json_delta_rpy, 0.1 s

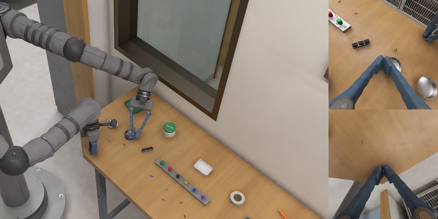R 531 -61 12, 2 -3 -100, 55 -83 3, 3. L 680 63 23, 0 -70 -71, -100 0 0, 0. Camera 935 -990 1386, -9 67 -74, 97 22 8

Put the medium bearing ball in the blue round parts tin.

{"right": {"position": {"x": -1.2, "y": 1.4, "z": 4.7}, "grip": 0.15}, "left": {"position": {"x": 0.0, "y": -0.4, "z": 0.0}}}
